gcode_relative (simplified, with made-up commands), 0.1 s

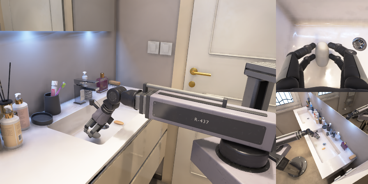R 477 -467 776, 41 -38 -83, -68 -74 0, 32, tips 19 -24 146, 18 24 147, -18 27 147, -18 -27 147. Camera 578 396 1260, -34 -89 -31, -94 34 5

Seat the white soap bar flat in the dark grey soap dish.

G91 G1 X0.3 Y-0.3 Z10.2 A-0.3 B-0.3 C0.0 S32.0
M100 (ring) 0.0 1.0 -0.6
